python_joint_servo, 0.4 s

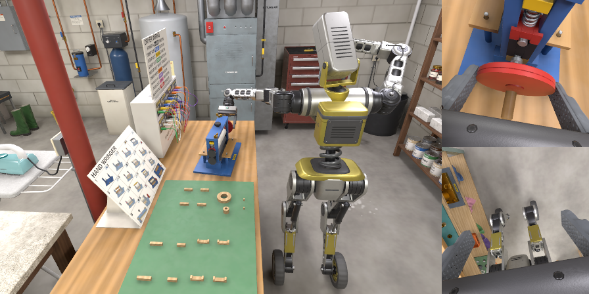R joints 123 27 -95 96 -60 97 -110, 395 -80 361, 0 0 -100, 0 -100 0, 110. L joints 77 1 92 59 59 98 110, 346 511 110, -69 10 -71, 15 99 -1, 89. Torso joints 421. Base. Camera -1138 393 833, 86 9 -50, 8 -100 -4
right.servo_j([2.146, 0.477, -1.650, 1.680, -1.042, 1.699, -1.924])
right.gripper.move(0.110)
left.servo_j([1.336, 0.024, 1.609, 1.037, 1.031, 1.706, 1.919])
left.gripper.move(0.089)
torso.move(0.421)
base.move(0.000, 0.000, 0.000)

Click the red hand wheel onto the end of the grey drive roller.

left.servo_j([1.280, 0.050, 1.634, 0.960, 1.061, 1.692, 1.983])
left.gripper.move(0.078)
